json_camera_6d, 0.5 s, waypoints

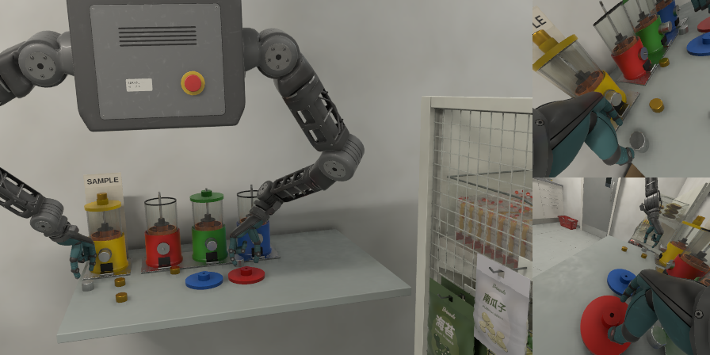R -65 255 1468, 9 99 -8, -98 7 -20, 33, tips 15 14 125, 15 80 125, 6 44 74, -10 40 67. L -542 277 1416, 3 98 18, -30 18 -94, 29, tips 16 -16 124, 15 -77 126, 6 -43 74, -10 -40 66. Base. Camera 572, -3 -98 -19
{"right": {"position": [-0.065, 0.255, 1.468], "rotation": [0.195, -0.092, -0.976, -0.977, 0.071, -0.202], "gripper": 0.033, "thumb": [0.015, 0.014, 0.125], "index": [0.015, 0.080, 0.125], "middle": [0.006, 0.044, 0.074], "ring": [-0.010, 0.040, 0.067]}, "left": {"position": [-0.542, 0.277, 1.416], "rotation": [0.954, 0.021, -0.298, -0.296, 0.179, -0.938], "gripper": 0.029, "thumb": [0.016, -0.016, 0.124], "index": [0.015, -0.077, 0.126], "middle": [0.006, -0.043, 0.074], "ring": [-0.010, -0.040, 0.066]}, "base": [0.000, 0.000, 0.000]}

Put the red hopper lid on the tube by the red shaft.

{"right": {"position": [-0.063, 0.281, 1.463], "rotation": [0.194, -0.092, -0.977, -0.977, 0.070, -0.201], "gripper": 0.020, "thumb": [0.015, 0.023, 0.124], "index": [0.015, 0.070, 0.125], "middle": [0.005, 0.044, 0.075], "ring": [-0.010, 0.040, 0.066]}, "left": {"position": [-0.543, 0.277, 1.417], "rotation": [0.954, 0.021, -0.298, -0.296, 0.180, -0.938], "gripper": 0.029, "thumb": [0.015, -0.016, 0.124], "index": [0.015, -0.077, 0.126], "middle": [0.006, -0.044, 0.074], "ring": [-0.010, -0.040, 0.065]}, "base": [0.000, 0.000, 0.000]}
